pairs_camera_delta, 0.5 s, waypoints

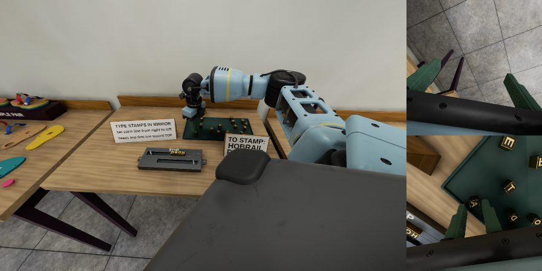R -40 -41 659, -1 74 67, 56 -55 62, 27. L -416 193 7, 0 75 66, -61 52 -60, 110. Base. Head -52 41. Camera 462, 0 -75 -66

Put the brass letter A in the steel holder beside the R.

R: position x=+0 y=+19 z=+14 rotation rx=+0.0 ry=+0.4 rz=+0.3 | L: position x=-1 y=+1 z=+0 rotation rx=+0.3 ry=+0.0 rz=+0.0 | base forward=+0 left=+0 turn_left=+0.0 | head pan=+0.1 tilt=+0.0
